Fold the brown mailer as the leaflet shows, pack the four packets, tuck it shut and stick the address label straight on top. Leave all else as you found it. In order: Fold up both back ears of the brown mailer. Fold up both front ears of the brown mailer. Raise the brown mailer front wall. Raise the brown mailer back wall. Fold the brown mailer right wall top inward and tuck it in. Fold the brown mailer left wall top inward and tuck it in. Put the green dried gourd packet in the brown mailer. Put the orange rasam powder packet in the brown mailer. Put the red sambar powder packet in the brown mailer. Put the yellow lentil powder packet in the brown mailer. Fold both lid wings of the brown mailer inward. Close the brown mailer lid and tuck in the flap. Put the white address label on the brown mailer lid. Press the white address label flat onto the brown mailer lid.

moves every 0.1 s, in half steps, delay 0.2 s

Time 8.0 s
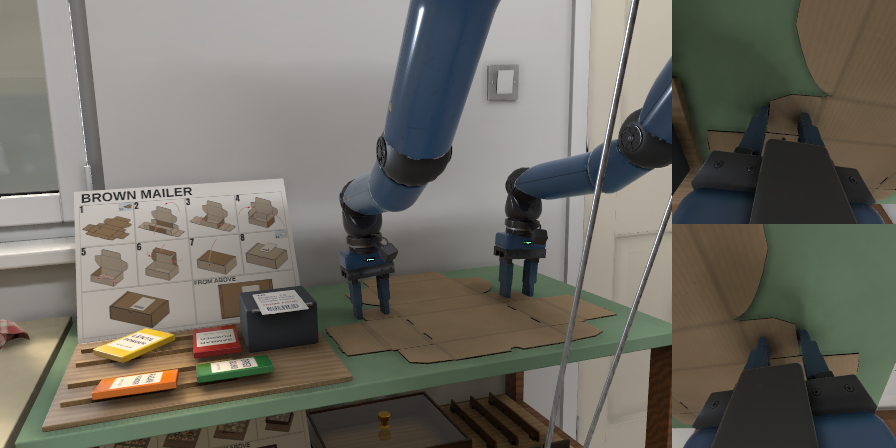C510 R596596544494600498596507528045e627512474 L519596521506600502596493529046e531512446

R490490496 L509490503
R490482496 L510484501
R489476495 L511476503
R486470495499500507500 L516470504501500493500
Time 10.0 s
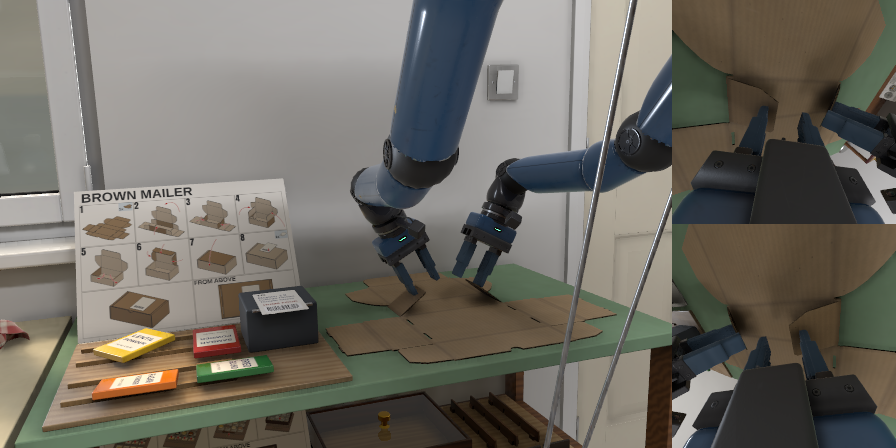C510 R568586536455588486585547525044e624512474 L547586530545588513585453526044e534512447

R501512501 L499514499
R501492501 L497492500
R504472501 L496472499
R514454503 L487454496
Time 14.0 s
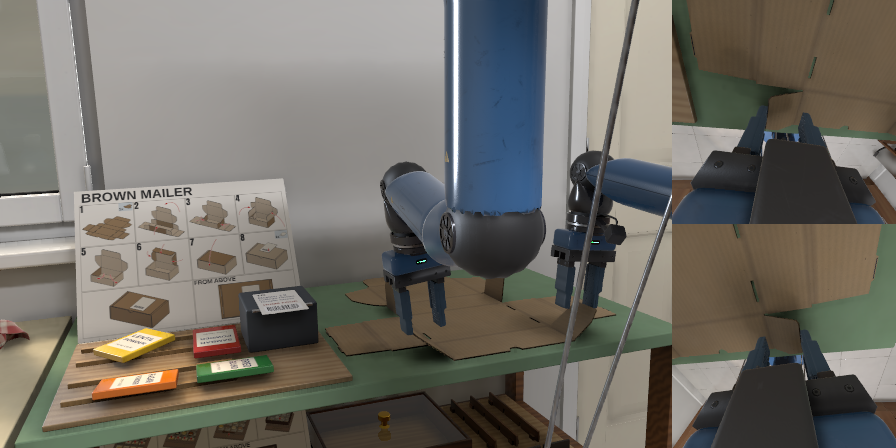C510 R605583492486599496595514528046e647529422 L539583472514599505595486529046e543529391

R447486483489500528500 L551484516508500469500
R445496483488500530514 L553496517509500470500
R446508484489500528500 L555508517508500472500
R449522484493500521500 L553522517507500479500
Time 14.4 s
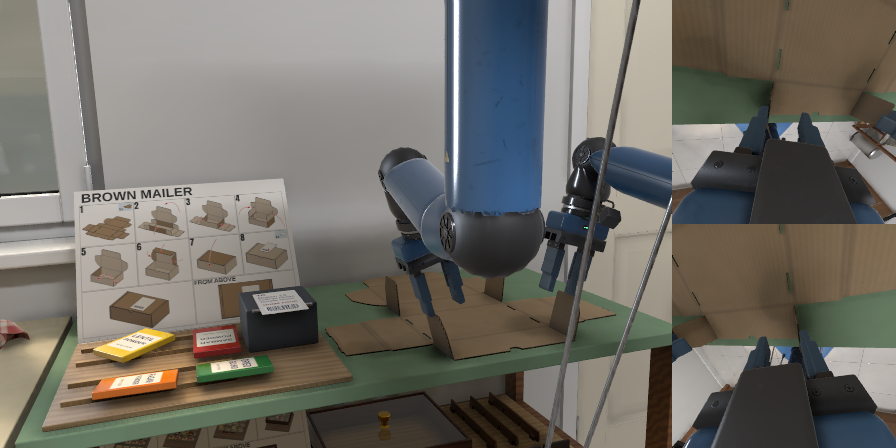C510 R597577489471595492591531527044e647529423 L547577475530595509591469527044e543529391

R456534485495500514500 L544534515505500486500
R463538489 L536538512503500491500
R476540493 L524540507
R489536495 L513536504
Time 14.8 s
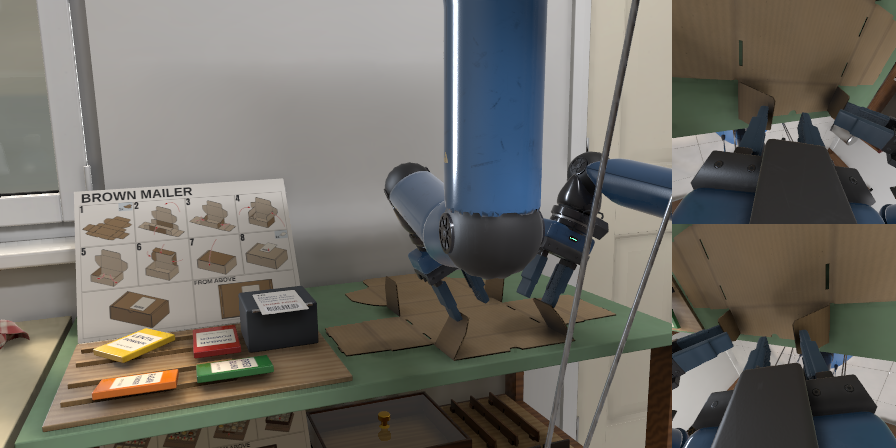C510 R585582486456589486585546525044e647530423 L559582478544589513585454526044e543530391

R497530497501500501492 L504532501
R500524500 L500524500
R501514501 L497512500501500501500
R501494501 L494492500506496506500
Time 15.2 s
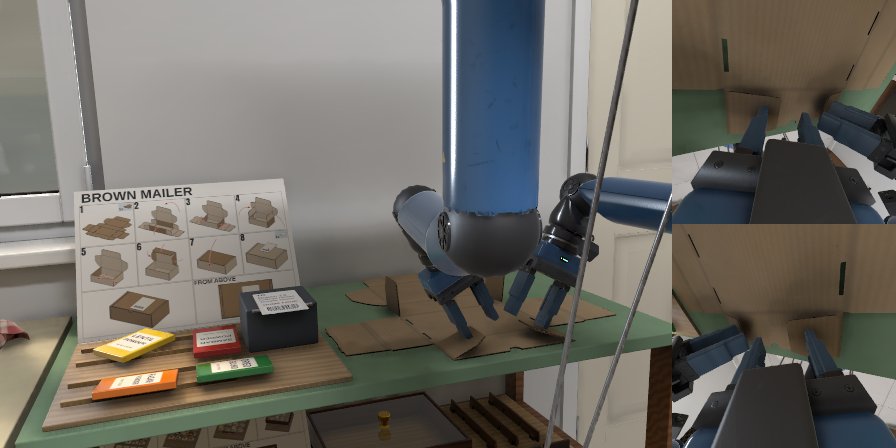C510 R582589485455588487585547526058e647530423 L562589479545588513585453525044e543530392

R504474501 L489474500513492513500
R513454504 L476466499520488525500
R524438507 L466466498527484535496
R531424505504494501500 L466480498533486535500
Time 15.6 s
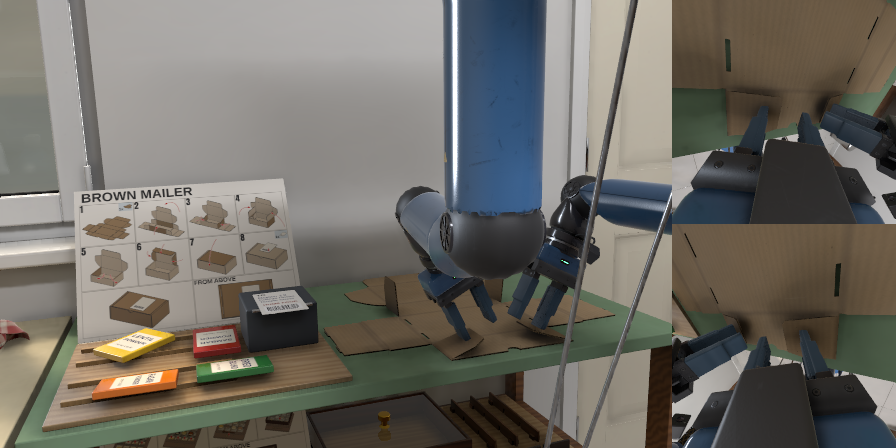C510 R583586486455588487585547526044e647530423 L560587479538590521587458526044e543529385

R530422501511486500500 L470496499535490533493
R513450496530466501500 L470504499533492535500
R491486492547444501500 L470504499535492536496
R479506490554436502500 L470504499536492535500
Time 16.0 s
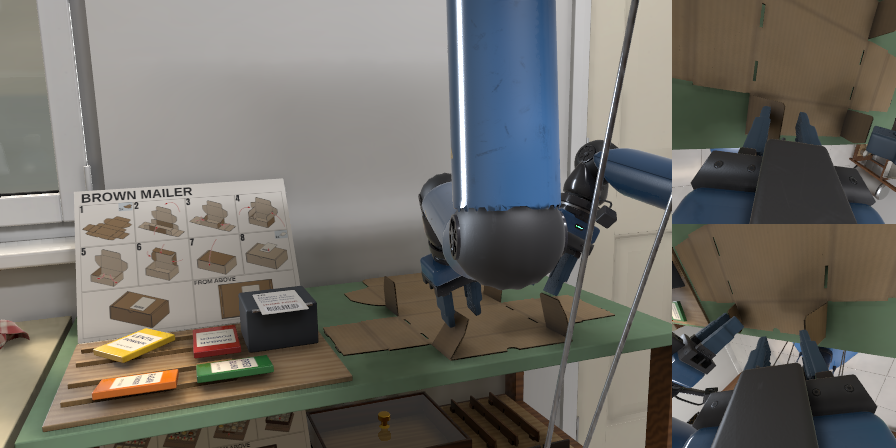C510 R589572486455589488583546531044e648529421 L553583479515589543592472526037e542528374

R476510491555436503497 L472504498535492533497
R477510489557436502497 L473502496535492533500
R476510488557434502500 L476500496533494532500
R474510489557434505500 L486500497522498521500
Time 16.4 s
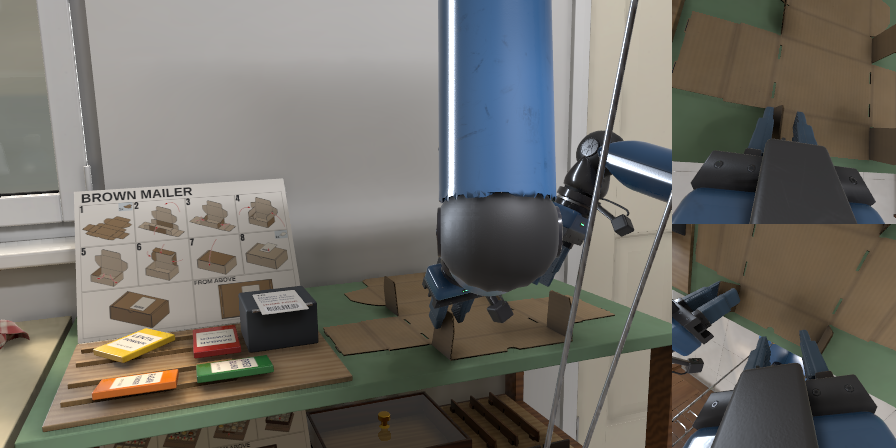C510 R585571485457590503557525578044e652529415 L547584479490576565596490527031e537525364

R474508489557436505500
R474508489555436503500
R476508488552440503500 L500500500
R480506489542452502500
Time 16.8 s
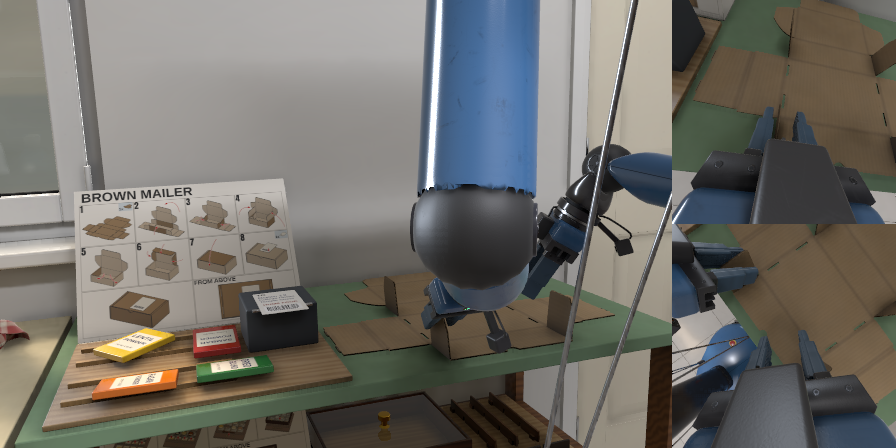C510 R580573482450585518512486598041e658527408 L543584478478561576596500528031e532523362

R486504492530466501500
R491502497516482501500
hold
hold
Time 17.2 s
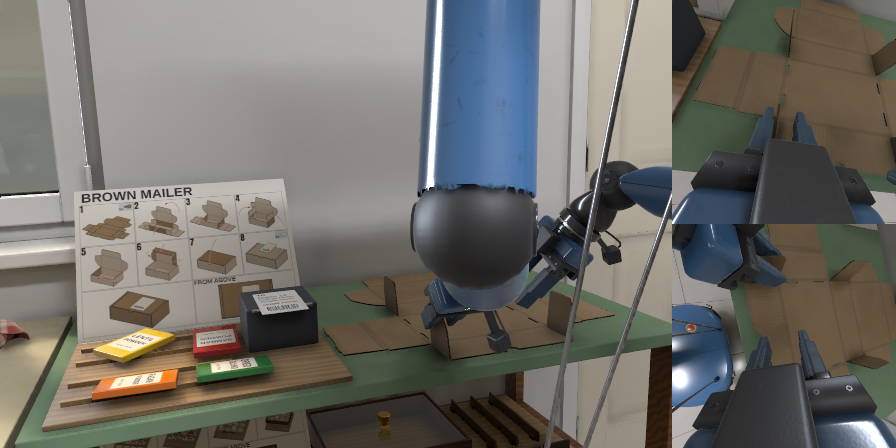C510 R575575480441577524477455586041e662526406 L544584478478561576596500528031e532523362

R501500499500500500500
hold
R499500499
R494500500 L493500502
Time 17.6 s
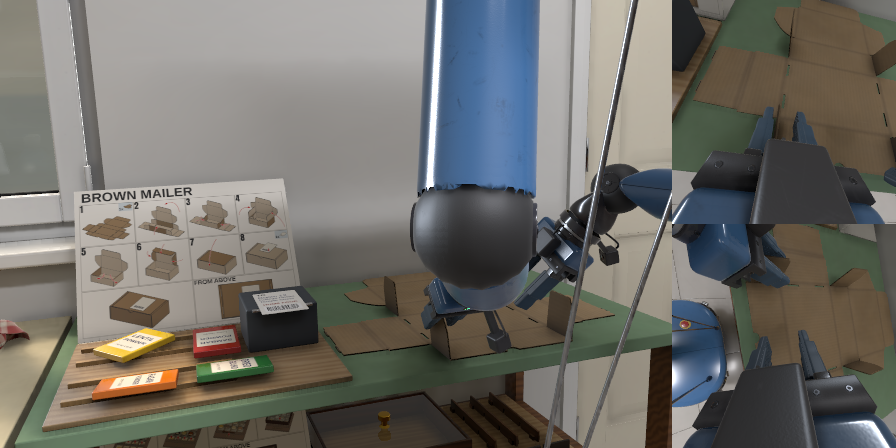C510 R575575480441577525475453585041e662526405 L543584478478562576596500528031e532523362

R490498502500502500500 L489500503500502500470
R492498500
L497498500
hold
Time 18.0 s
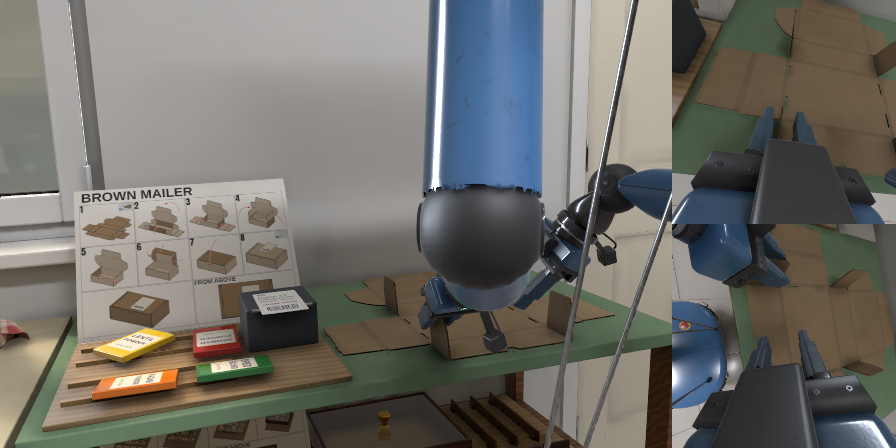C510 R574575480441577525475453585041e662526406 L542584479478562576596500528031e534523362

hold
hold
hold
hold
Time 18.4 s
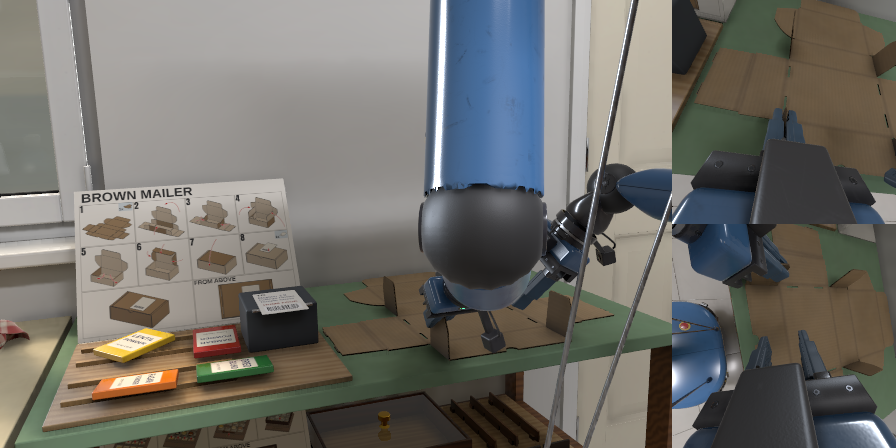C510 R574575480441577525475453585041e662526406 L542584479478561576596500528007e534523361

L499500501497500500500
L497500506487498496500
L495498511474498492500
L493500519459500488500
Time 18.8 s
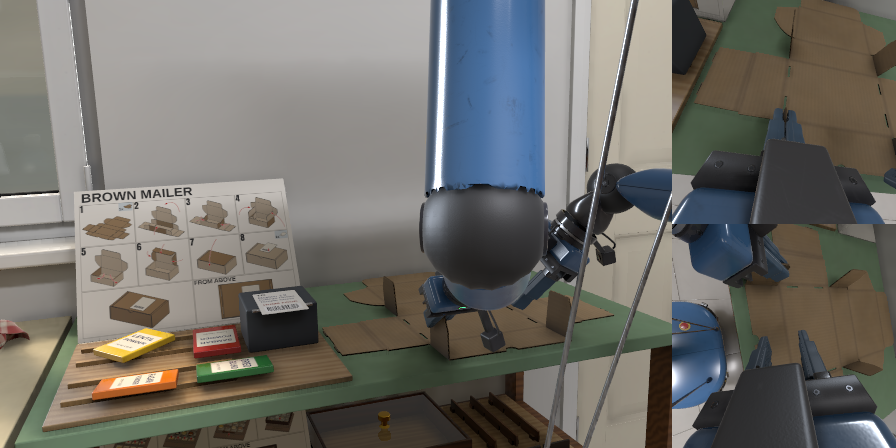C510 R574575480441577525475453585041e662526406 L542584479479565573596500528006e535524362

L493502524446500484500
L495504528436500480500
L493508530432500479500
L492510528429500479500
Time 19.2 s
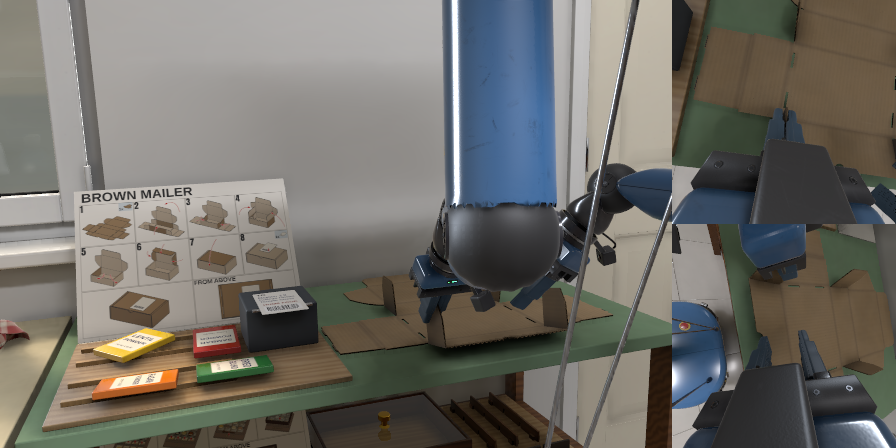C510 R574575480441577525475453585041e662526406 L540584484487589545596500528007e542528379

R497504503500500500497 L492514526430500480500
R487518507 L492516520437500481500
R475532512 L493516516450500485500
R465540513500500500496 L494512509472500492500
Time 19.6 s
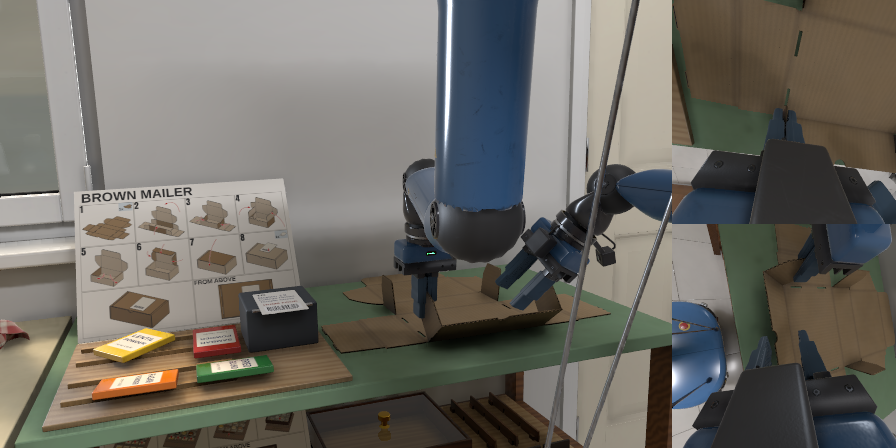C510 R573577480441577525476453585038e662527407 L539586489501600496596500527006e542527412

R463544512500500500492
R469540512
R476530510500500500470
R486516506
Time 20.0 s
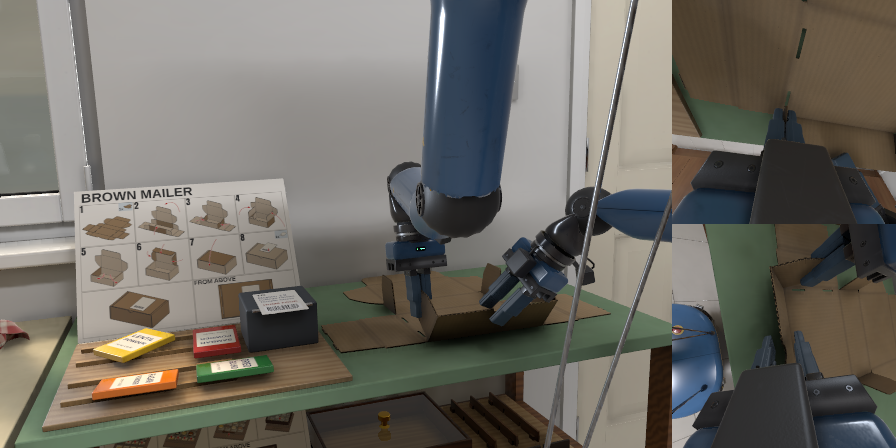C510 R566585483441577525475453585030e658528412 L539587491505598483596500527006e541525421

R496506501
hold
L500506497500498500534
hold
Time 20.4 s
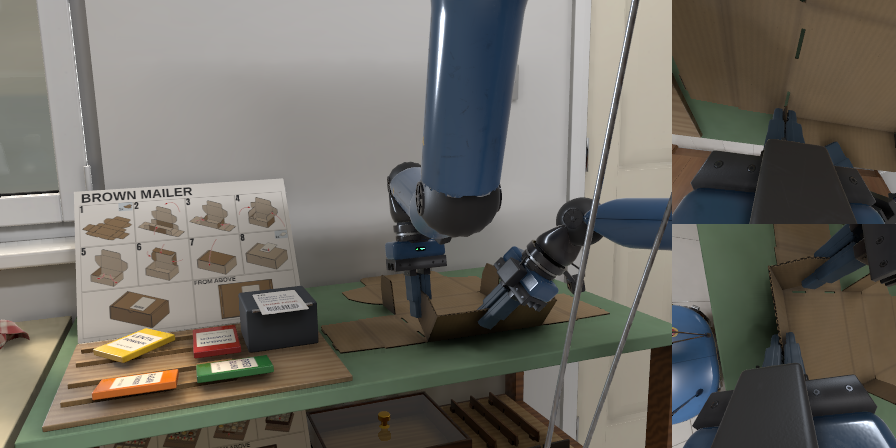C510 R563588484440576526475452584008e656529415 L539587491505598483596500527006e541525421

hold
L500506497501500501500
hold
hold
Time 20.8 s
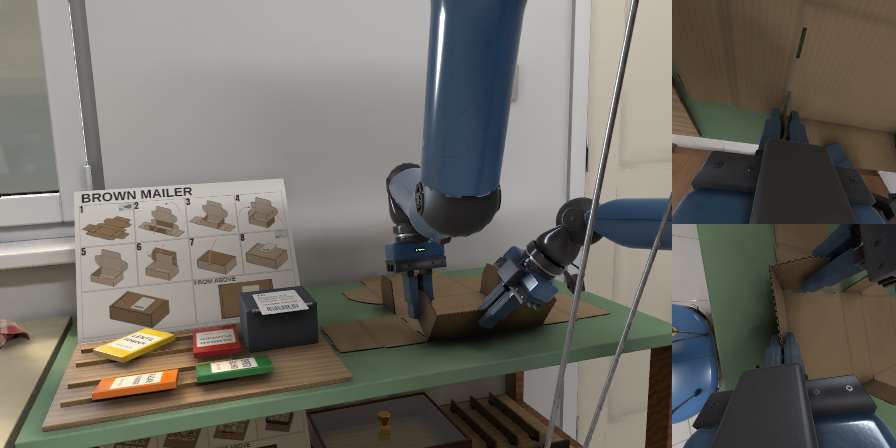C510 R563587484441576526475452584007e655529415 L539587490505598483596500528029e541525421

L499494501501500501500
R500504500490502499500 L496466501504500501500
R499502501483502497500 L490440504510504501508
R499502504473502493500 L479432519513526501500
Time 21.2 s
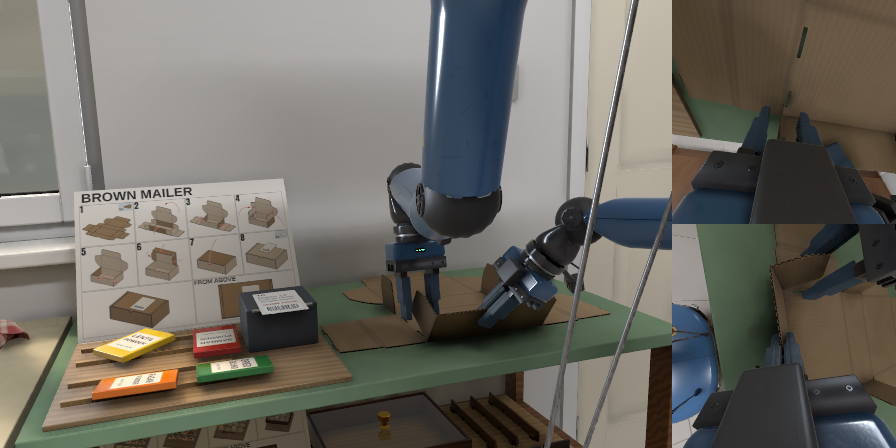C510 R563587485441577525475453585007e655529416 L538584491505599484596500527040e541525420

R499502507464500491500 L468442533513552501520
R499504510457500489500 L463470545511574500500
R497504511455502487500 L463500547508588500531
R499506510457502487500 L463514550507594501500
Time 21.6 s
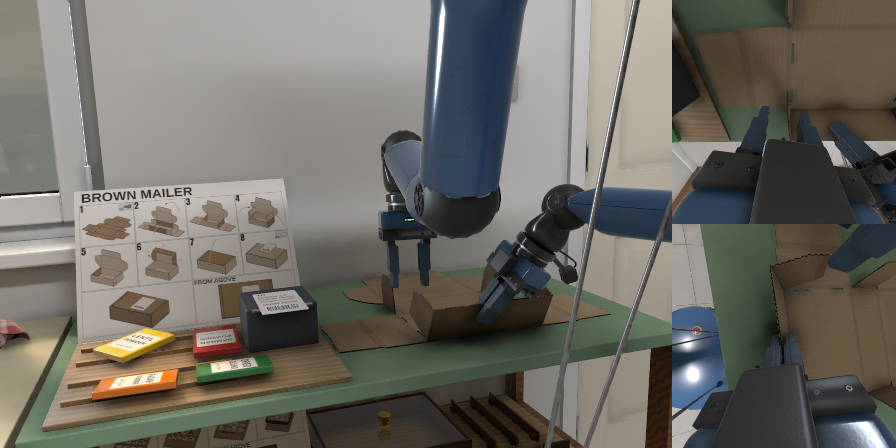C510 R563586486446584507472474593007e647529423 L532573497501600493600499492057e540525422

R499510507464502488500 L464514552507594501514
R500516503477502492500 L464512549507594501500
R501520499487502496500 L466516550506592500508
L470536560504582499500
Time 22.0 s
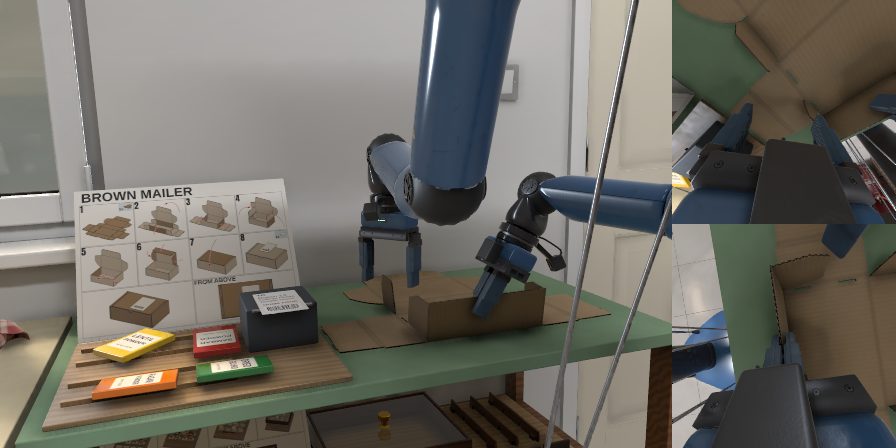C510 R562585489451586487472499596007e639529433 L525576508498600499570501429085e537522430

L474556567503566497500
L485562558500540497500
L497554544499514499500
R503522494 L500530523
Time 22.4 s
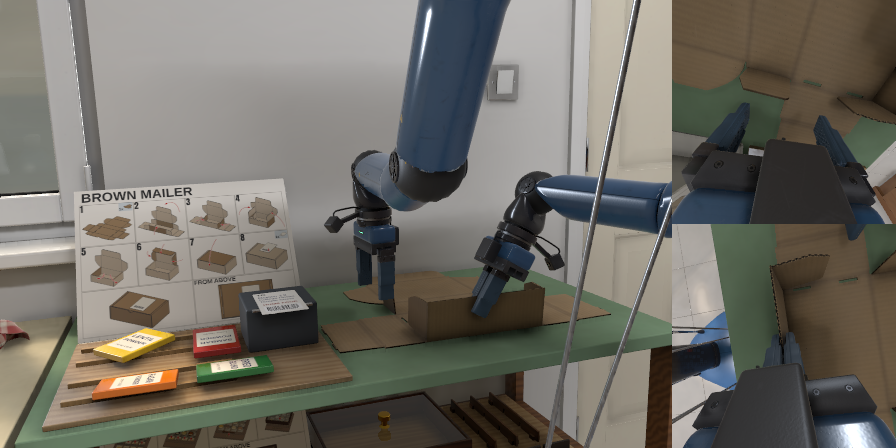C510 R562585489452586486472500596007e639529434 L520586520500600501528500404094e534514443

L500510508
hold
hold
hold
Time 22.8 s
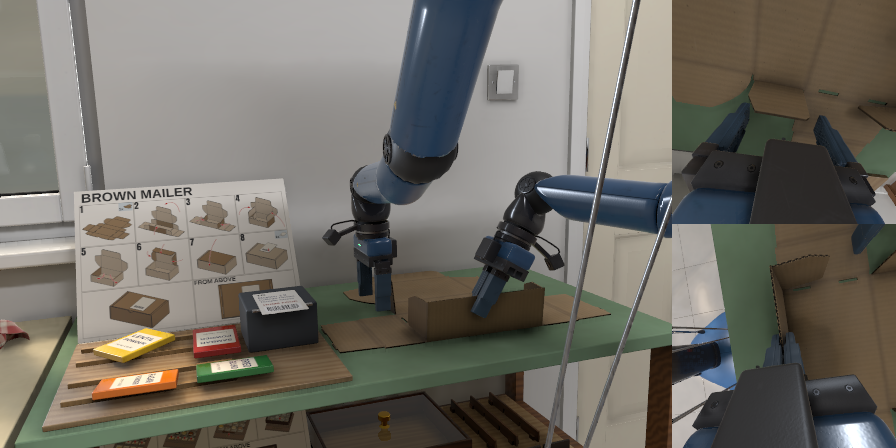C510 R562585489451586486472499596007e639529434 L520590523500600500528500404094e533511447

hold
L499502504
L499502504
hold
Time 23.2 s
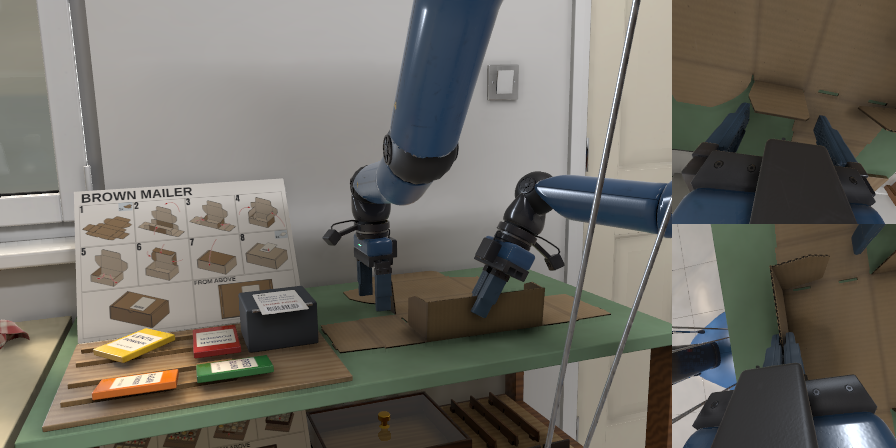C510 R562585489451586486472499596007e639529434 L520590523500600501528500404094e533511447

hold
L517506519499502501500
L535510533
L539506526500502500500
L533504509
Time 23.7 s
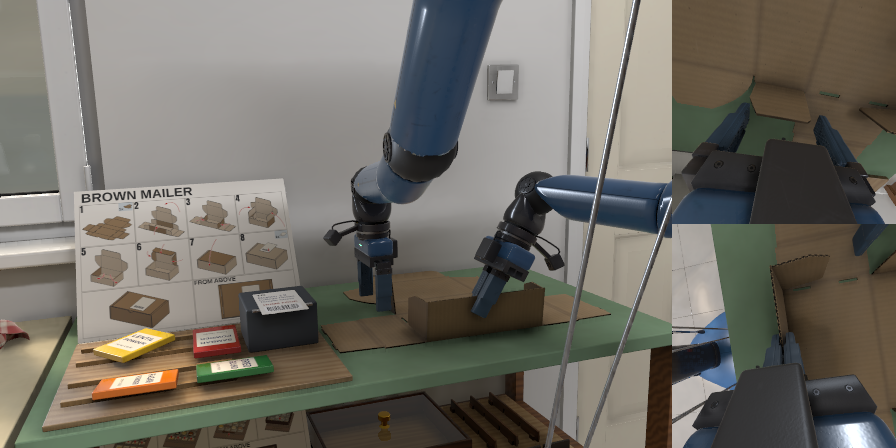C510 R562585489451586486472499596007e639529434 L523591526500600500527500404094e535508452

L520504494
L510500484
L504492484
L504484490
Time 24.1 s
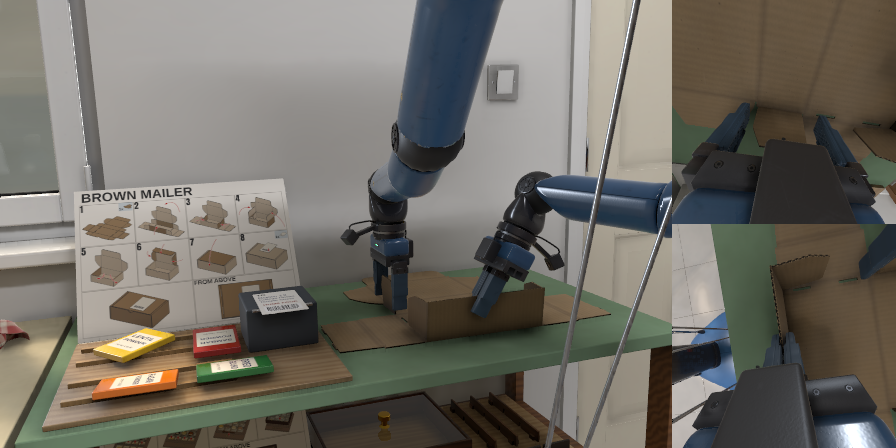C510 R562585489451586486472500596007e638529434 L528591527500600500526500404094e537508451

L504480487
L504478482
L505478474496500499500
L508480469491500497500
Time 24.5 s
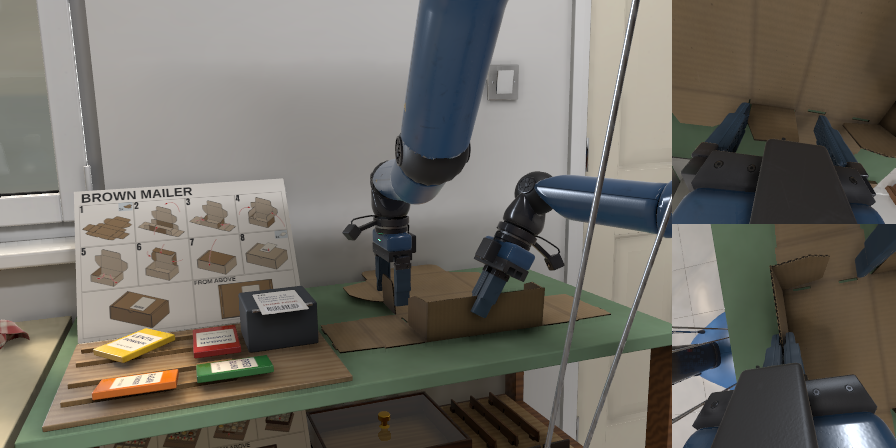C510 R562585489451586486472500596007e639529434 L529587524500600501526501404094e537512446

L511482466489500497500
L509482464489500497500
L511486460490500496500
L511492460491500497500
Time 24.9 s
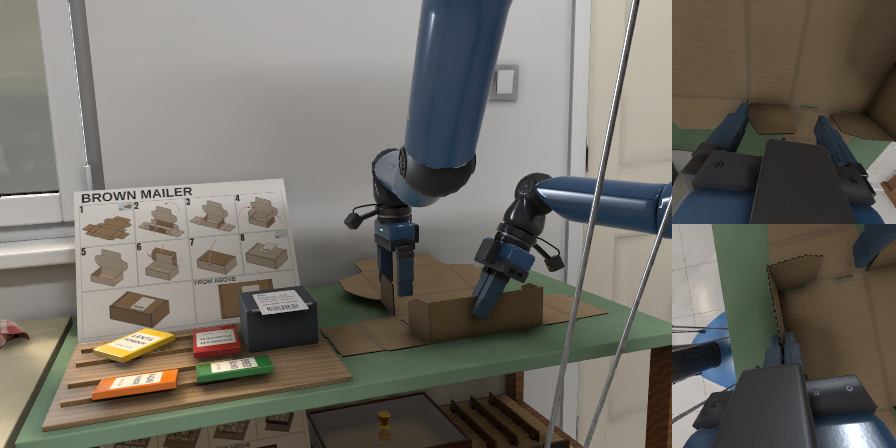C510 R562586489452586485471500596007e638529434 L531582519500600499526499404094e538516441

L509492467
L509498467499500499494
L507502473
L505506477501500501486
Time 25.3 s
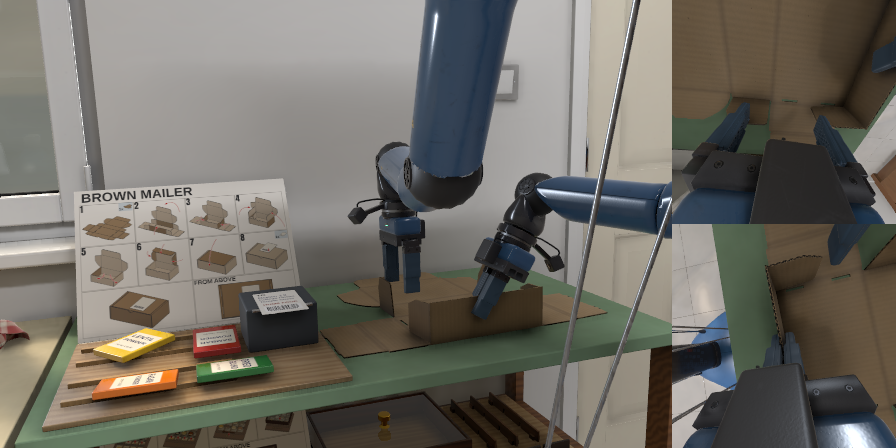C510 R562586489452586485471500596007e638529434 L533579510501600494526494404094e539520433

L505508483506500503500
L504510487507500501484
L503508489507500501500
L503506491504500501495
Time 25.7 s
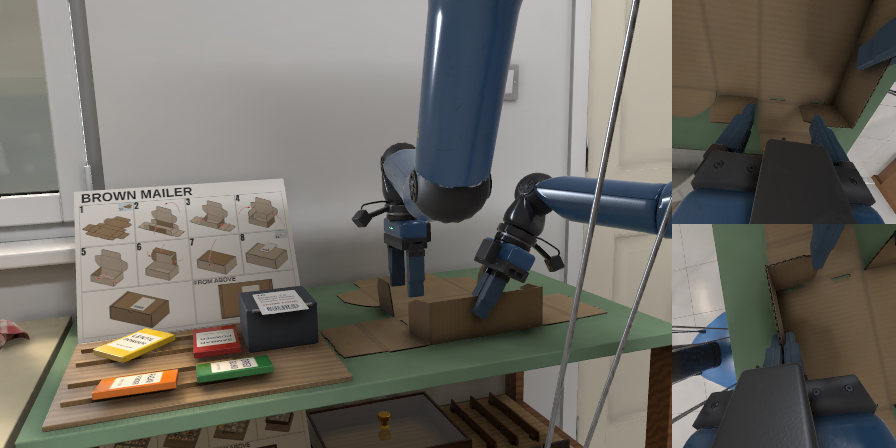C510 R562586489452586485471500596007e638529434 L534580505501600496526496404080e540522428

L503506491
L503506494500500500500
hold
L501506496
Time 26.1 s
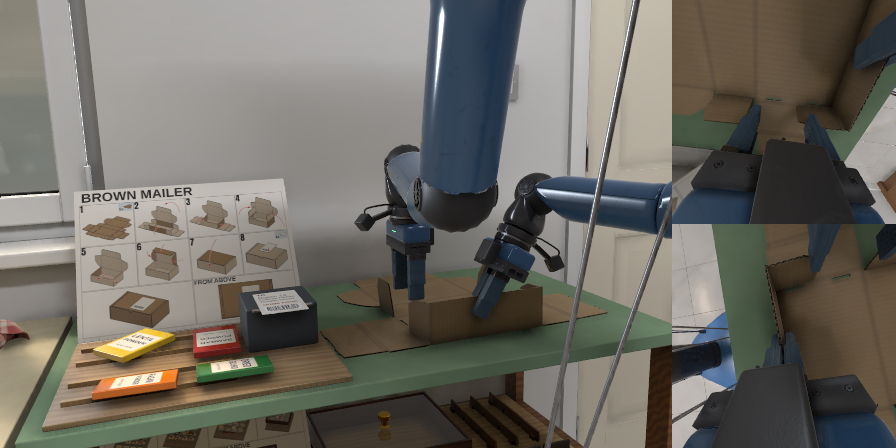C510 R562586489452586485471500596007e638529434 L535580503500600500526500404063e541524424

hold
hold
L494480509499500499513
L488458524499498499531
L475464554500496500500
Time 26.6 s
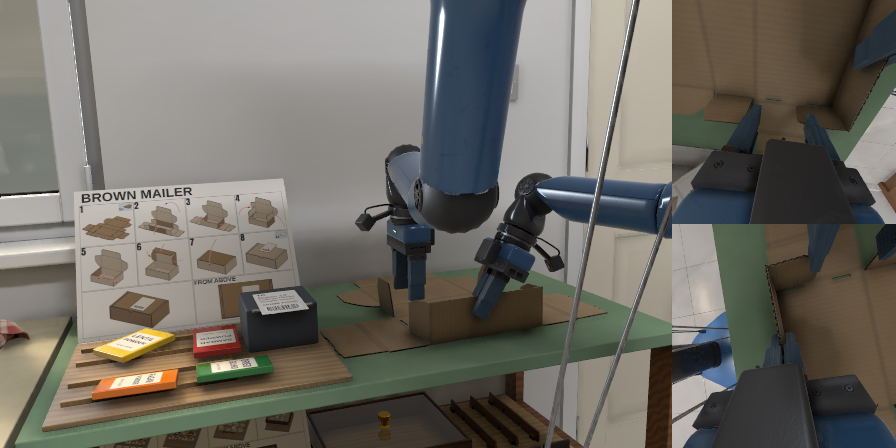C510 R562586489452586485471500596007e638529434 L535580503500600500526500404064e541524424

L465486577500494500500
L459502586500492500500
L460514578500492500500
L473544554
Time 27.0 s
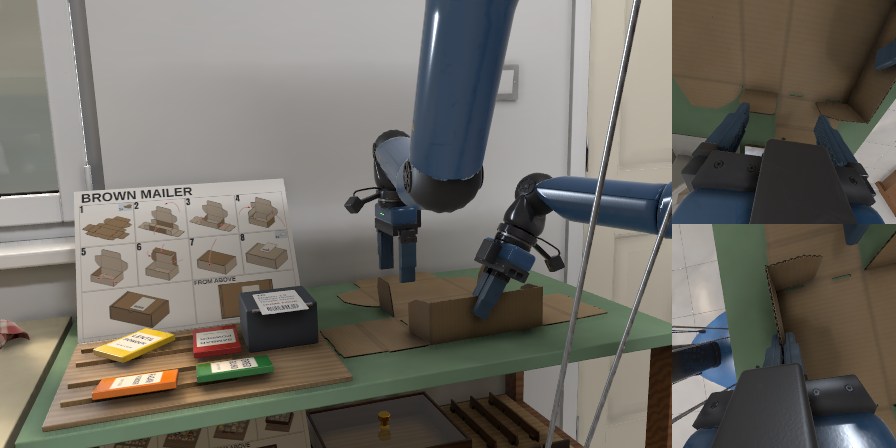C510 R562586489452586485471500596007e638529434 L528574518500600500530500405094e537517439

L486572526
L496578507500500500500
L500564503
L500538503
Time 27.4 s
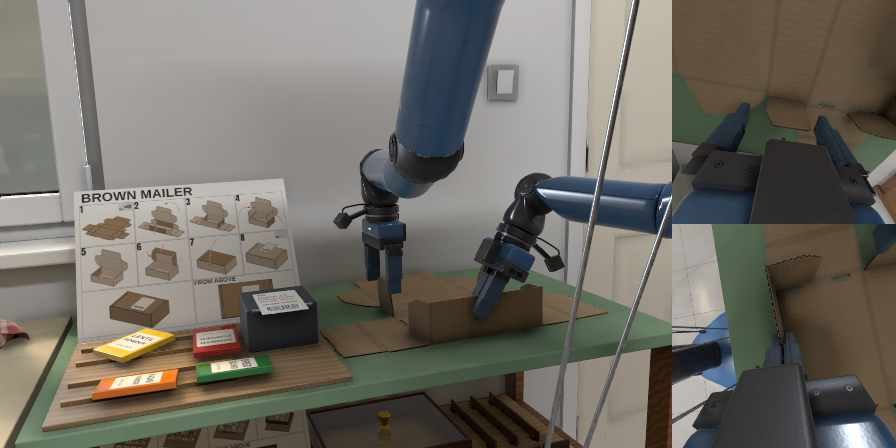C510 R562586489452586485471500596007e638529434 L525587525500600499532499405094e535510449

hold
hold
hold
R503520497 L501498490
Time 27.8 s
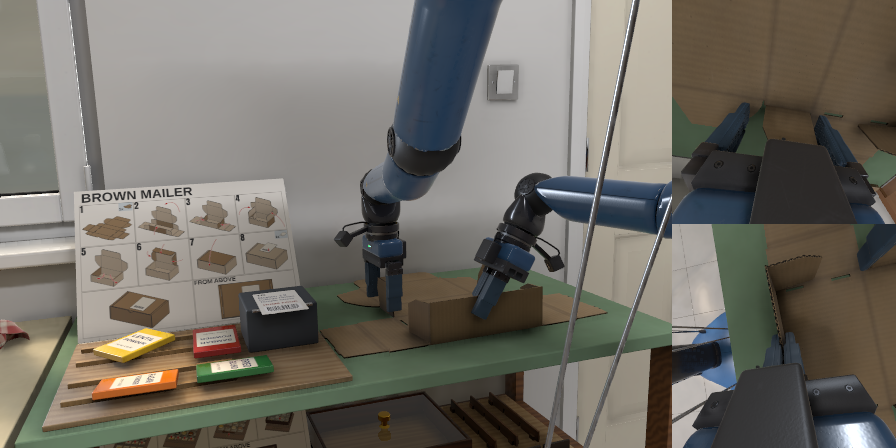C510 R562586489452586485471500596007e638529434 L525591526500600500532500405094e535509450

R503522497 L504494479500502500500
L505496474
L505496480
L504490487
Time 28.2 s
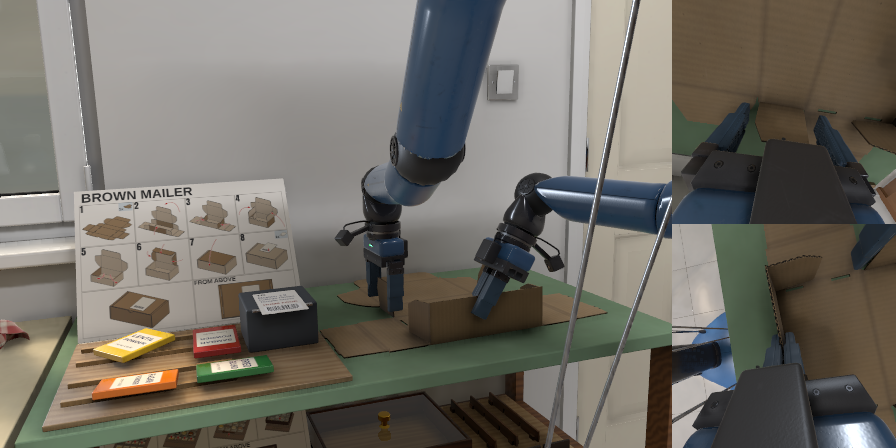C510 R562586489451586485471500596007e638529434 L525590522500600500531500405094e535512447

L504484490
L505482483
L508480477
L509480473496500499500
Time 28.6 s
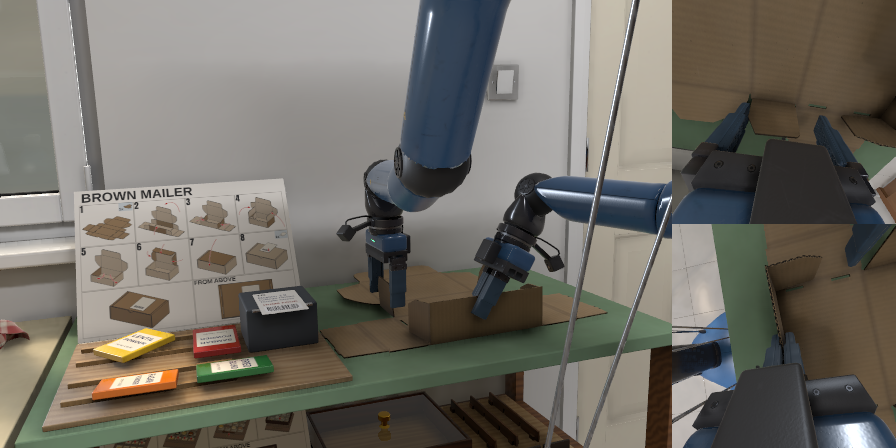C510 R562586489452586485471500596007e638529434 L526586519500600501531502405094e537516440

L511484469491500497500
L512488464487500496500
L513492463487500496500
L509500473
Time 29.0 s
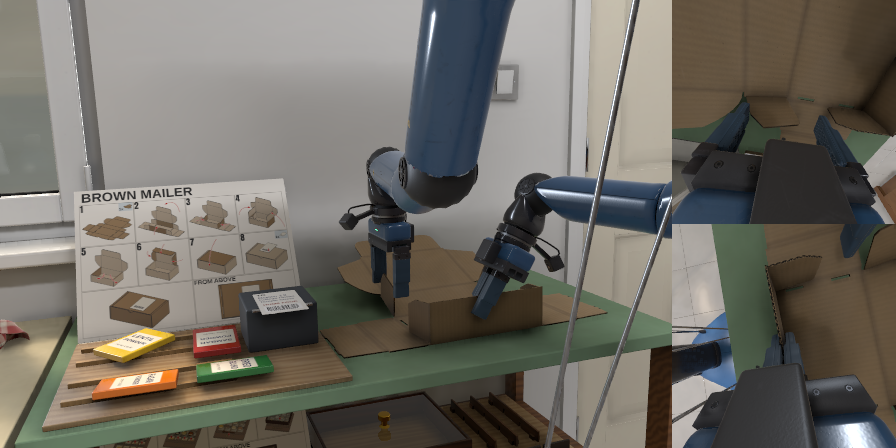C510 R562586489451586485471500596007e638529434 L528580515500600500532500405094e538519436

L504508484491502497500
hold
hold
L508508480490498496500
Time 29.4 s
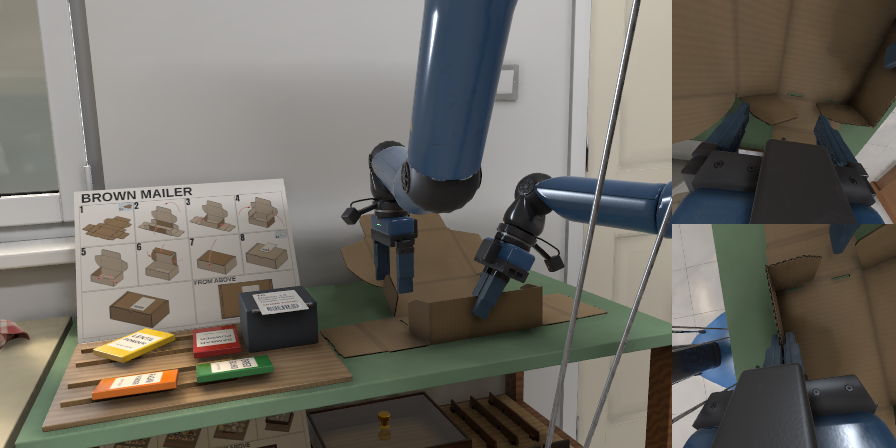C510 R562586489451586485471500596007e638529434 L529578512501600498531498405094e538520434

L514504466490496496500
L518508459
L518512456491500497494
L516518460491500497500
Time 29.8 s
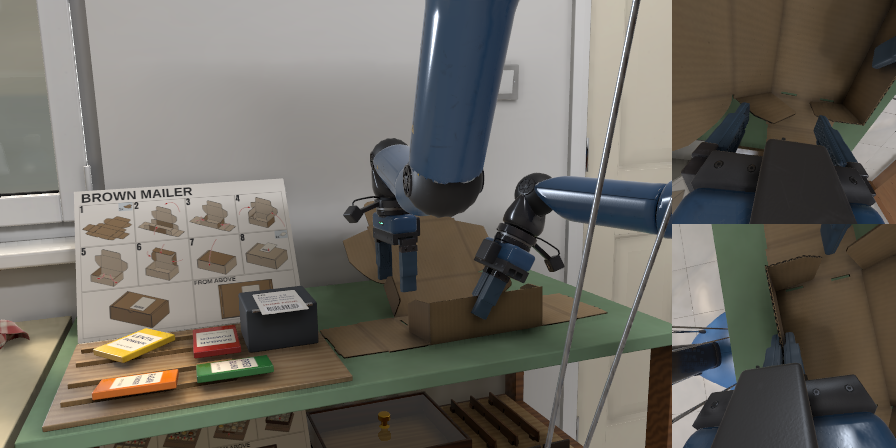C510 R562586489451586485471500596007e638529434 L530577509501600498533497406094e538521432

L514524469493500499486
L511526474497502500500
L508528477499502499476
L507524484499500499500
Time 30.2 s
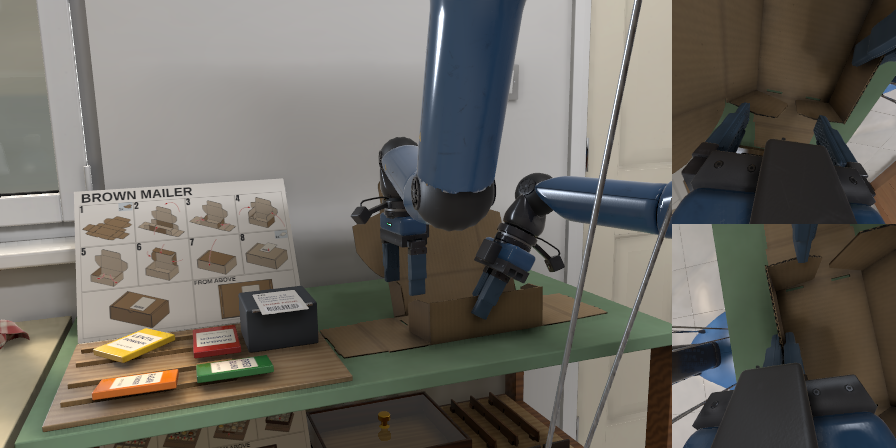C510 R562586489451586485471500596007e638529434 L533577501500600500533500406080e540524423

L505518489497500500495
L504516493
L503516494
hold
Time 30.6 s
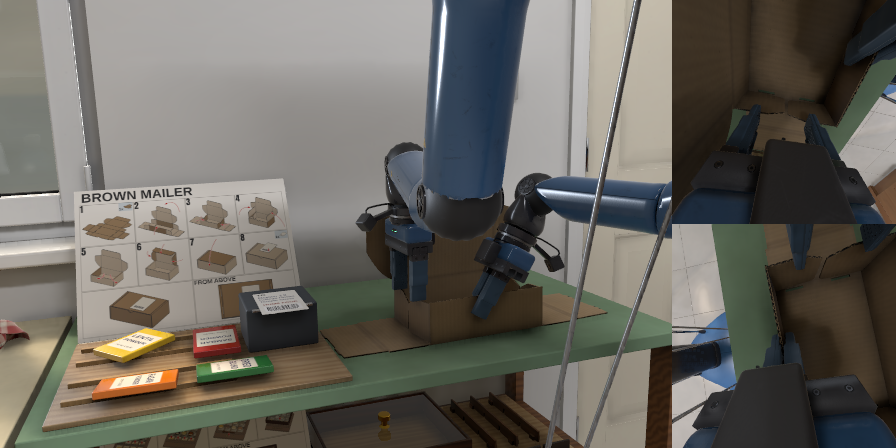C510 R562586489451586485471500596007e638529435 L534579499499600501533502406064e541526419

L503514494
hold
hold
R500502503500500500500
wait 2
L503514494499500499500
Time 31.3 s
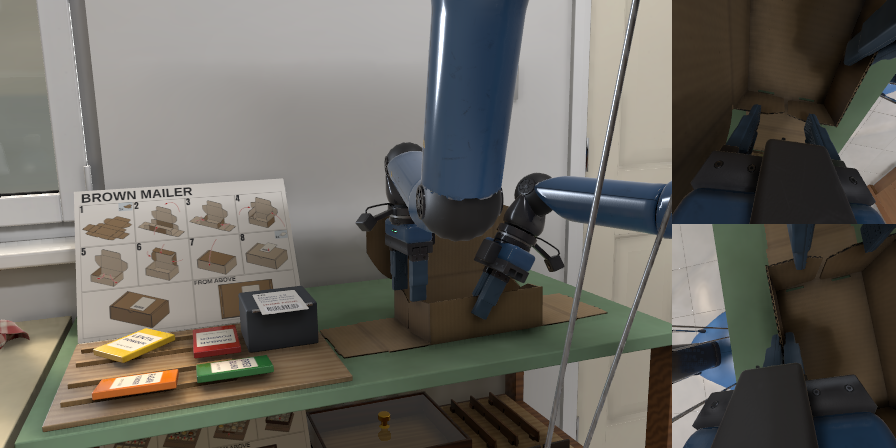C510 R562586489452586485470500596007e638529434 L534579499500600501533501406064e541526419

R500500500500500500500
hold
hold
hold
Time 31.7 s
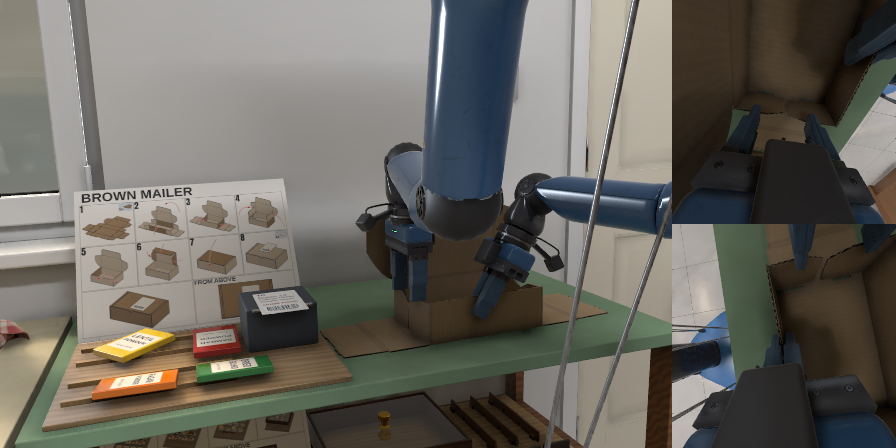C510 R562586489452586485470500595007e638529434 L534579499500600501533501406064e541526419

R500500500500502500523
hold
hold
hold
hold
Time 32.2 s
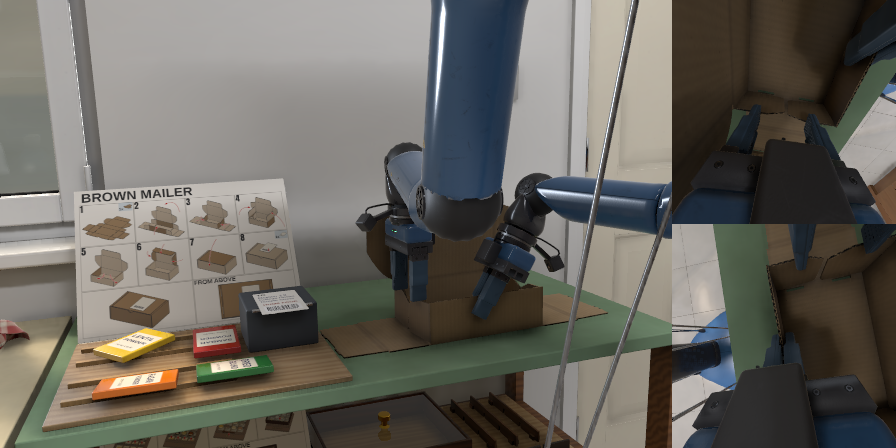C510 R562586489451586485470500596019e639529434 L534579499500600501533501406064e541526419

hold
R503496503499500499500
R517482505497504497500
R537464511497506497500
